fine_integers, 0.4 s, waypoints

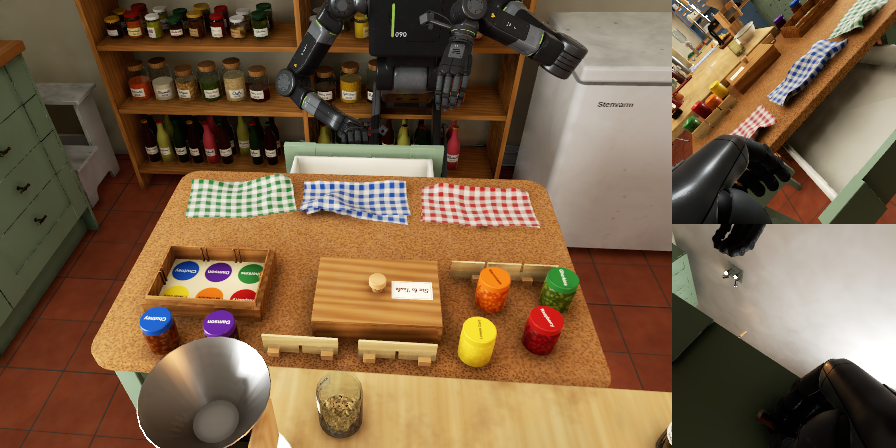R 493 -134 763, 92 17 -35, 34 6 94, 2, tips 14 39 123, 21 58 124, 4 54 123, -12 56 122, -28 58 109. L 493 74 956, 8 -2 -100, -96 26 -9, 55, tips 15 -12 125, 21 -82 126, 4 -82 126, -13 -83 121, -27 -85 109. Base. Camera 1715 -55 1590, -75 -10 -66, -11 99 -3
49323,-13436,76346,13544,16166,11273,170,1382,3939,12289,2103,5769,12428,414,5450,12268,-1208,5626,12153,-2803,5829,10944,49260,7382,95645,-18756,24494,-1018,5523,1503,-1180,12461,2104,-8226,12556,356,-8178,12580,-1265,-8276,12144,-2746,-8503,10930,0,0,0

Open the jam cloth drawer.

47915,-13421,76631,13512,16196,11252,0,1850,6417,11128,2064,4566,11983,428,5254,12161,-1209,5619,12155,-2791,5866,10944,49187,7418,95690,-18738,24462,-1060,5519,1511,-1155,12460,2100,-8245,12557,359,-8196,12583,-1262,-8295,12146,-2762,-8481,10931,-15,-7,-1
